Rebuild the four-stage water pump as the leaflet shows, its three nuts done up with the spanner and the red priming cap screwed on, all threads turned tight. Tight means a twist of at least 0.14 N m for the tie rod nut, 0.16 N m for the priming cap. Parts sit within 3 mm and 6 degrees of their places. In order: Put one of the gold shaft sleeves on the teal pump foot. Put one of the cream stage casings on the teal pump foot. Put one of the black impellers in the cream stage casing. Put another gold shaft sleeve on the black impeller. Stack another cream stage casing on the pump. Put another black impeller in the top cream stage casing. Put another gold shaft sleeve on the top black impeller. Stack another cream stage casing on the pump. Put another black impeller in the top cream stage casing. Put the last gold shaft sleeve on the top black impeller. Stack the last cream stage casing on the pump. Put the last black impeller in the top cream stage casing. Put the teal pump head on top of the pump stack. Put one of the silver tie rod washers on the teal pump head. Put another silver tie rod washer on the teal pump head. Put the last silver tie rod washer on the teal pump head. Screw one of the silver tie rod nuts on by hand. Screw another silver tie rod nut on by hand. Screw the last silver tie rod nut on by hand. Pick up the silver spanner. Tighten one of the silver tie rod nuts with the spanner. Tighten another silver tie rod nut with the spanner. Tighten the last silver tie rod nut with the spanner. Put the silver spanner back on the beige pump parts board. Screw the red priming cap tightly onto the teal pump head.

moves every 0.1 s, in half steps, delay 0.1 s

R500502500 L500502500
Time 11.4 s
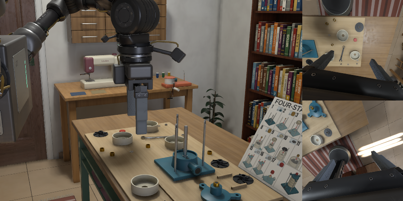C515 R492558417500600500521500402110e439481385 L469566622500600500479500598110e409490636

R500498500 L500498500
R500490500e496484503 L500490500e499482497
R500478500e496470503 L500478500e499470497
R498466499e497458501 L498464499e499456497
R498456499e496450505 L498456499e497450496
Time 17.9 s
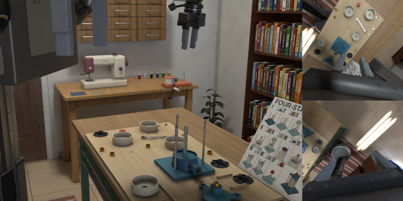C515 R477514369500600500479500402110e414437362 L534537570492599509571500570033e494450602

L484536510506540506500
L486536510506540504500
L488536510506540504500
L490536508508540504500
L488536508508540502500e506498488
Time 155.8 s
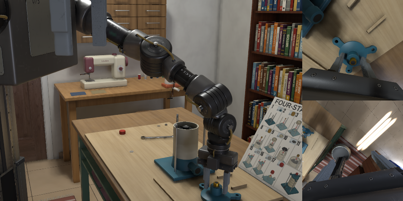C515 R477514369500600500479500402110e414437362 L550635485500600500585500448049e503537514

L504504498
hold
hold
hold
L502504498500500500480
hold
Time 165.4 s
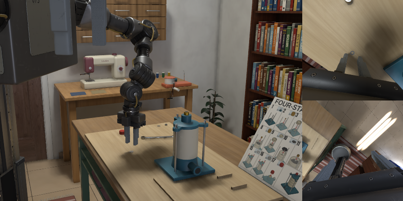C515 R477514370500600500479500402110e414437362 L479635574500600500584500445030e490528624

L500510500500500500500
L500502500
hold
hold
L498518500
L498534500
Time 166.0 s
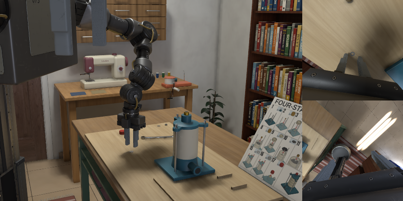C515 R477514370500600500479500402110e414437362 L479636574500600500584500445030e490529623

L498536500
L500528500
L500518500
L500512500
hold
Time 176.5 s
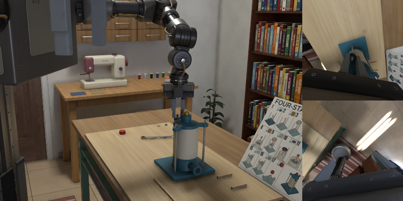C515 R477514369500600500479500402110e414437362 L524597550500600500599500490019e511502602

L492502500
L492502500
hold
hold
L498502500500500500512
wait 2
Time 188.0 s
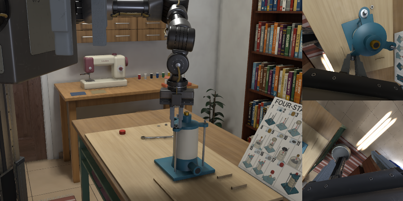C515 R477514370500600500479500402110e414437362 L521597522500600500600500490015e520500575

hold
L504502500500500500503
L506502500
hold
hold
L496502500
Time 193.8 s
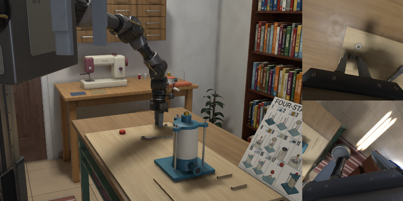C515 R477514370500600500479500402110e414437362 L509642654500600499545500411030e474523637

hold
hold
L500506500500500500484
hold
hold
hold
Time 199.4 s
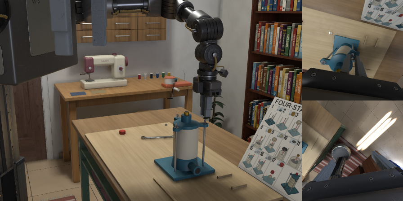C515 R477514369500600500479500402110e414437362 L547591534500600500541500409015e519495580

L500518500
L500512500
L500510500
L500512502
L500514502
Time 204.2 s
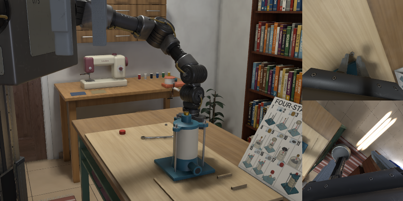C515 R477514369500600500479500402110e414437362 L539634571500600500595500469024e507524603

hold
L500508502500494500500
L498516502500490500500
L498530500500486500500
L500536500500488500500
L500532500500492500500
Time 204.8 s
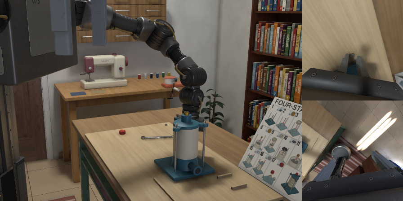C515 R477514370500600500479500402110e414437362 L539639571500600500597500477024e507528602

L500524500
hold
L500506500
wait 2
L500502500500500500487
hold
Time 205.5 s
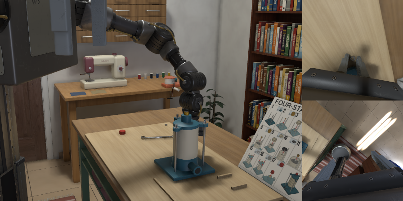C515 R477514370500600500479500402110e414437362 L539642571500600500598500478024e507530601

hold
hold
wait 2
L500492500
L500472500
L502444500500498500500
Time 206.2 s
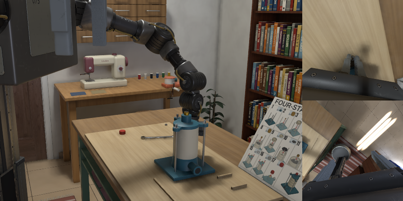C515 R477514370500600500479500402110e414437362 L539641571500600500598500478013e507529601

L500420500e500434532
L498404498500496500500
L494394494500494500500
L488394484500492500500
L478398472500494502500
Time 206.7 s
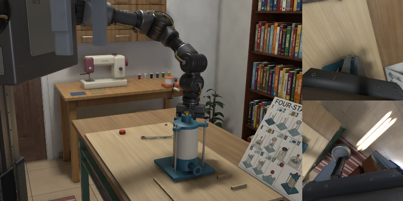C515 R477514370500600500479500402110e414437362 L539621571501600500598499481013e506516608

L469406456500494502500
L461414445500494502500e510446492
L457420437500494502500
Re498494504 L457424437500494502500e516440474
L461436445502494502500e518440470
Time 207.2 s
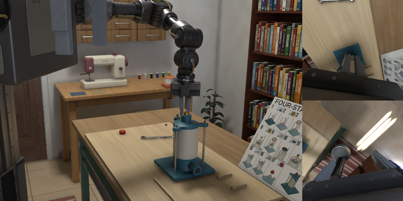C515 R477514370500600500479500402110e414437362 L531597560501600500599499486013e507503609

L469452458e514452476
L478476472500498502500e508474484
L488500484e504494492
L496510494e502500496
L498512498e502496496
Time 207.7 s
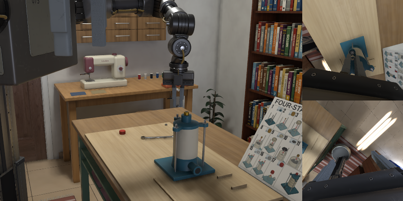C515 R477514369500600500479500402110e414437362 L524587550500600500599500489013e510496604

Le500496500
hold
hold
hold
hold
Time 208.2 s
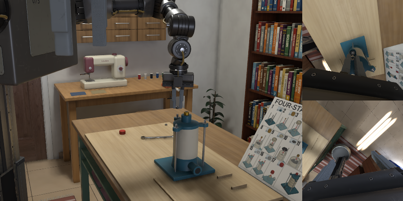C515 R477514369500600500479500402110e414437362 L524588550500600500599500489013e510496604

L500516502
L500530500502498500500
L500534500
L502526498502500498500
L500518500
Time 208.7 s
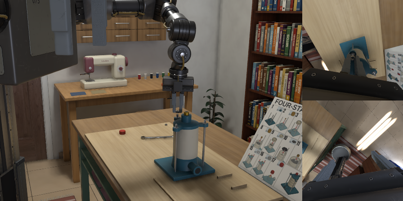C515 R477514370500600500479500402110e414437362 L524593550500600501600500490013e511500603

L500514500
L500510502
L500510500
L500508500
L500508500
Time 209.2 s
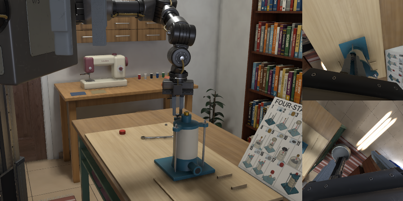C515 R477514370500600500479500402110e414437362 L524595550501600501599500490013e511501602

hold
hold
L500506500500546502500
L500506500500592502500e502482496
L500506500500618502500
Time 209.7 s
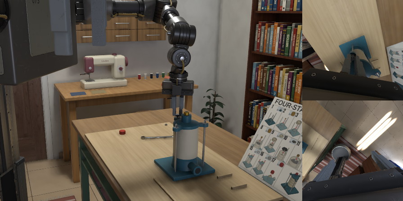C515 R477514370500600500479500402110e414437362 L524595550500600501596500471013e511501602

L500506500500620502500
L500506500500620502500
L500504500500622500500e502480494
L500504500500622500500
L500504500500622502500
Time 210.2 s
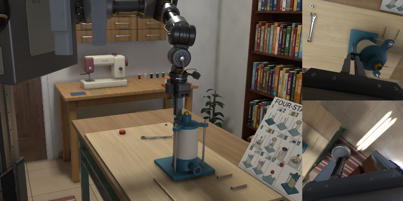C515 R477514370500600500479500402110e414437362 L524595550501600501524501403013e511498601

L500504500500620502500
L500504500500620502500
L500504500500622500500e502478492
L500504500500620500500
L500504500500620502500
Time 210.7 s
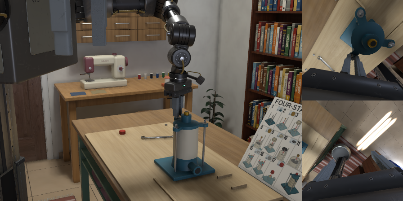C515 R477514370500600500479500402110e414437362 L524595550501600501429501430013e512495600

L500504500500620502500
L500504500500620502500e498502502
L500504500500620500500
L500504500500620500500
L500504500500620502500
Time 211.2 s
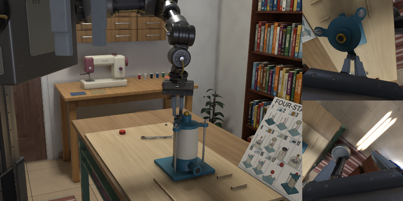C515 R477514370500600500479500402110e414437362 L524595550501600501403500526013e512495599

L500504500500620502500
L500504500500612502500
L500504500500574500500
hold
L500502500500506500500
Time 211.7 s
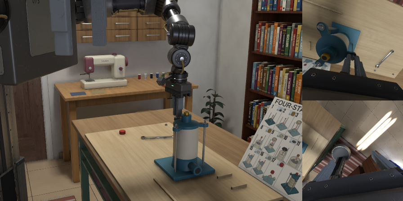C515 R477514369500600500479500402110e414437362 L524595550501600501455500590013e512493599

hold
hold
L500502500500500500509
hold
hold
hold
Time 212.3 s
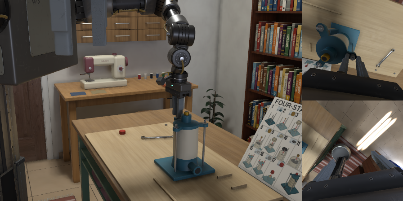C515 R477514370500600500479500402110e414437362 L524595550500600501456499590022e512493599

L500504500500476500500e500490498
L500504500500432500500
L500502500500398498500
L500502502500384498500
L500502500500384498500
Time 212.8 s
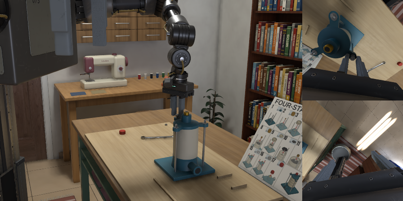C515 R477514369500600500479500402110e414437362 L524596550501600501419500559022e512494599

L500502502500382500500e498500504
L500502500500382500500
L500502500500382498500
L500502500500384498500
L500502500500384498500e498502504
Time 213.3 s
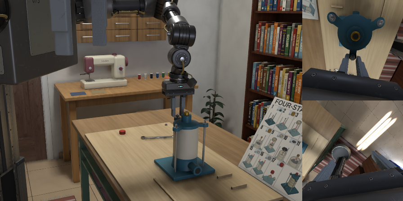C515 R477514369500600500479500402110e414437362 L524596550500600501407501463022e512497600

L500502500500382498500
L500504500500384498500
L500504500500384498500
L500502500500384500500e498500506
L500500500498384498500
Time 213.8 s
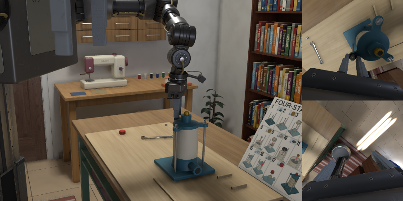C515 R477514370500600500479500402110e414437362 L524596550500600501482501402022e511500601

L500502500500382498500
L500502500500382498500
L500502500500384500500e498500504
L500502500500386500500
L500502500500384498500
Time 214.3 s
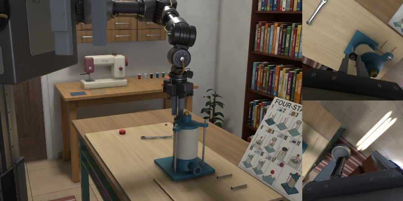C515 R477514370500600500479500402110e414437362 L524595550500600501580501440022e511502602

L500504500500384498500
Re498498504 L500504500500384498500e500492502
L500502500500384500500e504478496
L500500500500384500500
L500502500500384500500e500496502
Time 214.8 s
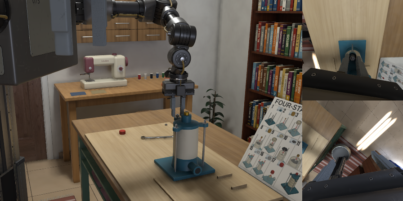C515 R477514370500600500479500402110e414437362 L524595550500600501593499536022e511502602

L500502500500384498500
L500502502500408498500
L498502502500450500500
hold
hold
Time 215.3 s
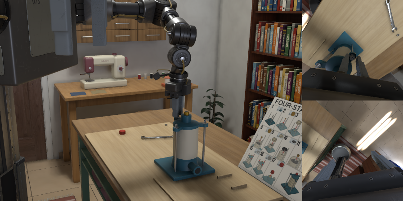C515 R477514370500600500479500402110e414437362 L524595550500600501555499583022e511503603

hold
L500502498500500500489
hold
hold
hold
hold
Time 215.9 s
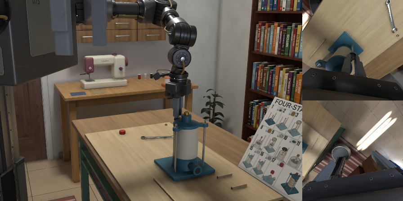C515 R477514370500600500479500402110e414437362 L524595550500600501555499584013e511503603

hold
L500504500500524500500
Re498496502 L500504500500568500500e500484500
L500504500500602500500
L500504500500614502500
L500504500500616502500
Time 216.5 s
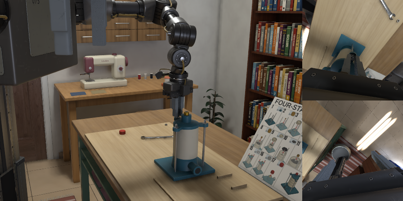C515 R477514369501600500479500402110e414438362 L524595550500600501582499557013e511502602

L500504500500616502500e502482498
L500504500500618500500
L500504500500616500500
L500504500500616502500e502482496
L500504500500618502500
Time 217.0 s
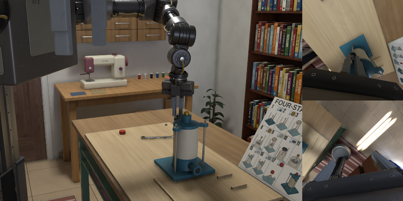C515 R477514369500600500479500402110e414437362 L524596550501600501592500461013e511500602

L500504500500618502500
L500504500500616500500
L500504500500614500500e500484498
L500502500500618500500
L500502500500616502500
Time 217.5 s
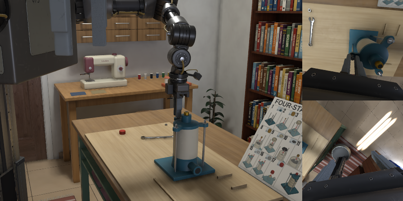C515 R477514369500600500479500402110e414437362 L524596550500600501516501401013e512497601

L500502500500616502500e502480492
L500502500500616502500
L500502500500616500500
L500502500500614500500
L500504500500616502500
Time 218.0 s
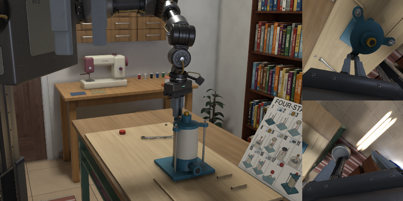C515 R477514369500600500479500402110e414437362 L524596550500600501425501434013e512495599

L500502500500616502500e498500504
L500502500500616502500
L500502500500618500500
L500502500500616500500
L500502500500616502500e502478492
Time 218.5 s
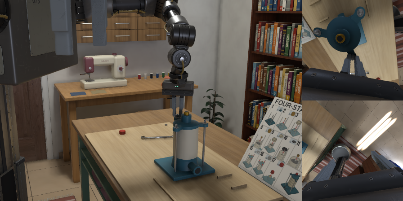C515 R477514370500600500479500402110e414437362 L524596550500600501404500528013e512495599

L500502500500616502500
L500502500500592502500
L500502500500550500500
hold
hold
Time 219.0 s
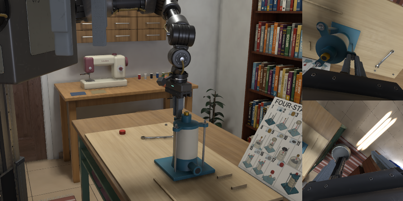C515 R477514369500600500479500402110e414437362 L524596550500600501454499589013e513492598

L500502500500500500509
hold
hold
hold
hold
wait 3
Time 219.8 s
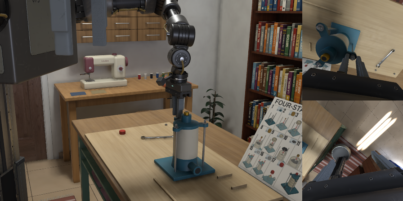C515 R477514370500600500479500402110e414437362 L524596550500600501455500589022e512492598

L500502500500492500500
L500502500500456500500
L500504500500414500500
L500504502500388500500
L500502502500382498500e498500502
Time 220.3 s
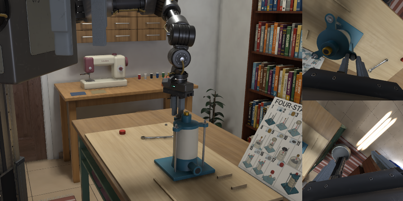C515 R477514369500600500479500402110e414437362 L524596550500600501425499566022e512493599

L500502500500384498500
L500502500500384498500
L498502500500384500500
L500502500500382500500
L500502500500382498500e498500504
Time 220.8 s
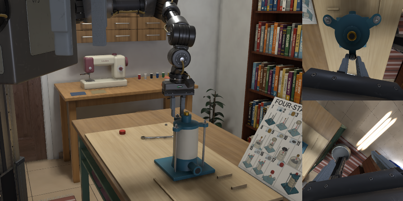C515 R477514369500600500479500402110e414437362 L524596550500600501404500472022e512496600

L500504500500384498500
L500502500500384498500
L500502500500386498500
L500502500500384498500
L500502500500384500500e498500504
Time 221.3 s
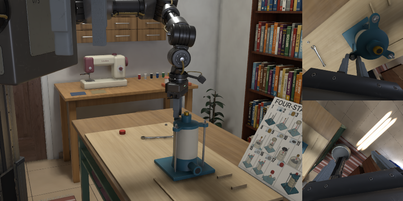C515 R477514369500600500479500402110e414437362 L524596550501600501472501404022e511499601

L500502500500382500500
L500502500500384498500
L500502500500384498500
L500502500500384498500e498498504
L500502500500384500500
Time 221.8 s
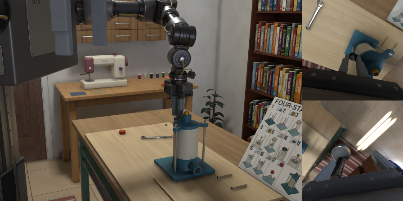C515 R477514369500600500479500402110e414437362 L524596550500600501574501433022e511502602

L500502500500384498500
L500504500500382498500
L500502500500382498500e498502504
L500502500498384500500e502484500
L500502500498384500500
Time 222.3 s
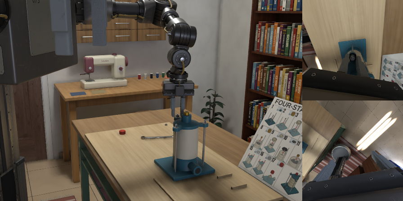C515 R477514370500600500479500402110e414437362 L524596550500600501596499527022e511503603

L500502500500384498500e502490498
L498502500500392498500
L500502500500430500500
L500504500500470500500
L500502500
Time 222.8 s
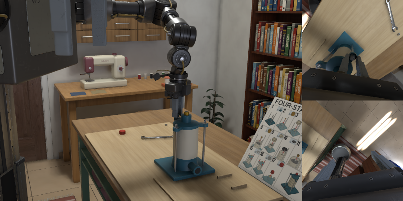C515 R477514369500600500479500402110e414437362 L524596550500600501555499583022e511503603

hold
hold
hold
L500502500500500500489
hold
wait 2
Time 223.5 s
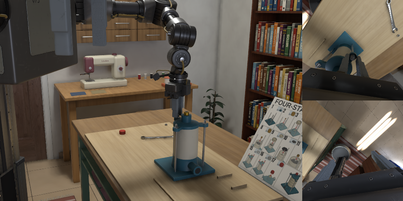C515 R477514369500600500479500402110e414437362 L524596550501600501555499584019e511503603

hold
hold
L500502500500508500500
L500502500500544502500
L500502500500586502500e502484498
L500502500500610502500
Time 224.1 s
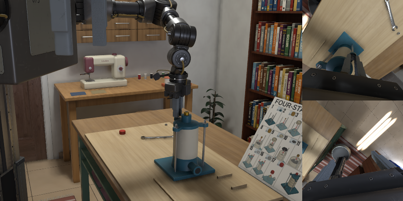C515 R477514370500600500479500402110e414437362 L524596550500600501563499577013e511503603

L500502500500616500500
L500502500500618500500e502482500
L500502500500618502500
L500502500500616502500
L500502500500616502500
